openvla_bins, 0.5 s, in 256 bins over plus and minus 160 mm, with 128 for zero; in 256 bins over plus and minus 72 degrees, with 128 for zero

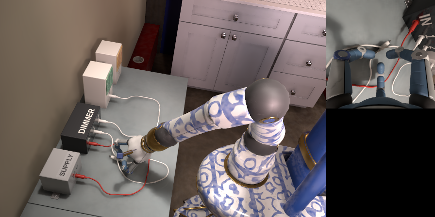R -139 172 1060, -61 38 70, 0 -88 48, 27, tips 0 -21 133, 19 11 132, -18 11 133. Base. Camera 904, 11 -71 -70

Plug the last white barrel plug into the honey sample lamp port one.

120 136 139 128 128 128 49 128 128 128 128 128 128 128 128 128 128 128 128
